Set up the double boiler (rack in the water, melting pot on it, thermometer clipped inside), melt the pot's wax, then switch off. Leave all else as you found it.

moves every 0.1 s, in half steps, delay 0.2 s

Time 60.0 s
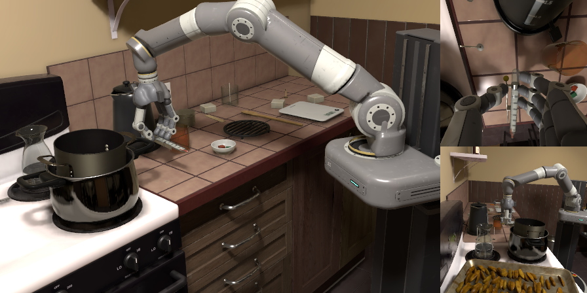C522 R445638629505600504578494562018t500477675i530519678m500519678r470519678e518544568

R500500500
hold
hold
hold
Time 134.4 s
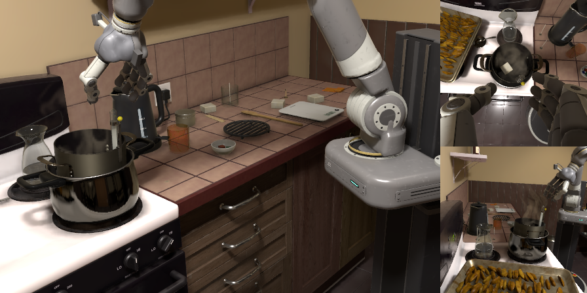C522 R433578539465587535571500570069t500453676i530545678m500546678r470545678e550517546

hold
hold
hold
hold
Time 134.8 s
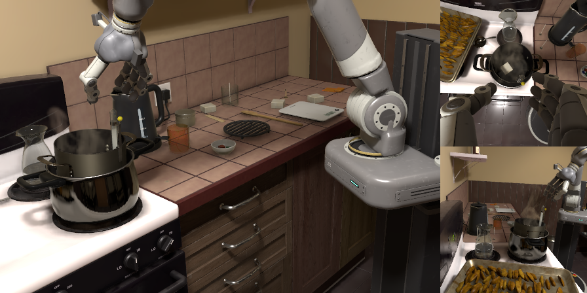C522 R433578539465587535571500570069t500453676i530545678m500546678r470545678e550517546

hold
hold
hold
hold
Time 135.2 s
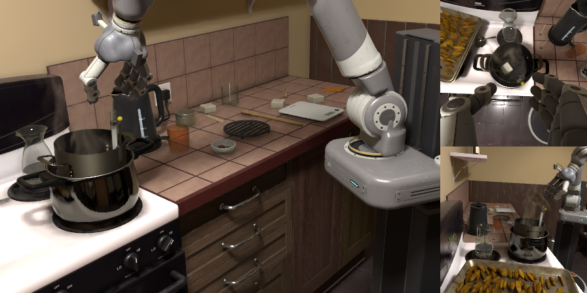C522 R433578539465587535571500570069t500453676i530545678m500546678r470545678e550517546

hold
hold
hold
hold
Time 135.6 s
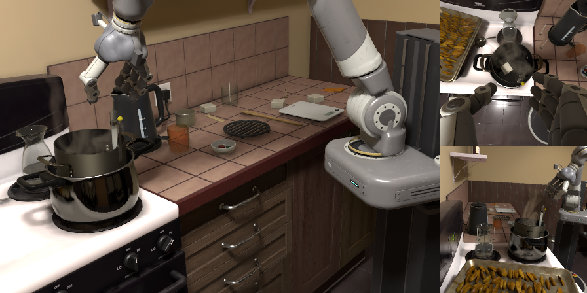C522 R433578539465587535571500570069t500453676i530545678m500546678r470545678e550517546

hold
hold
hold
hold
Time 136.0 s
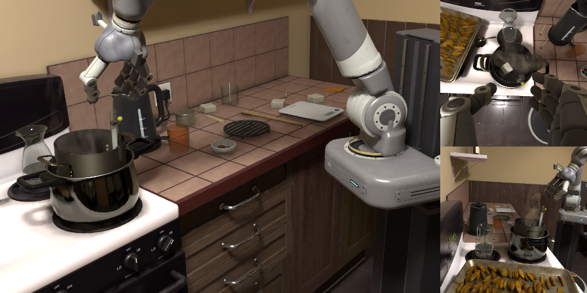C522 R433578539465587535571500570069t500453676i530545678m500546678r470545678e550517546

hold
hold
hold
hold
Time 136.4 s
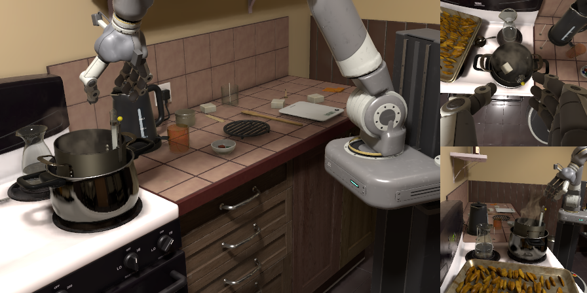C522 R433578539465587535571500570069t500453676i530545678m500546678r470545678e550517546

hold
hold
hold
hold
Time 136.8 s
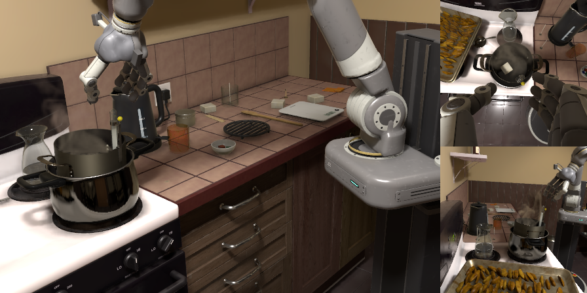C522 R433578539465587535571500570069t500453676i530545678m500546678r470545678e550517546

hold
hold
hold
hold
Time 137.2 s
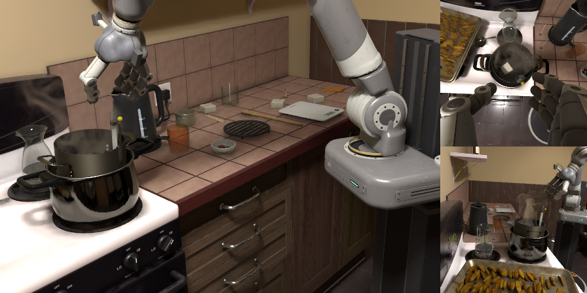C522 R433578539465587535571500570069t500453676i530545678m500546678r470545678e550517546

hold
hold
hold
hold
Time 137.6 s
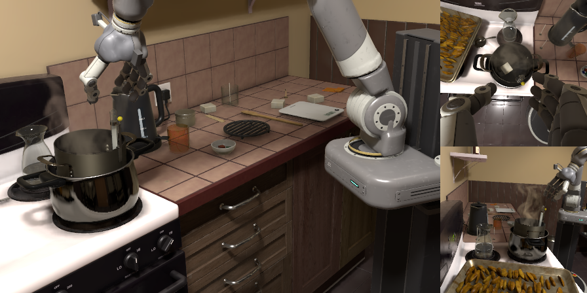C522 R433578539465587535571500570069t500453676i530545678m500546678r470545678e550517546

hold
hold
hold
hold
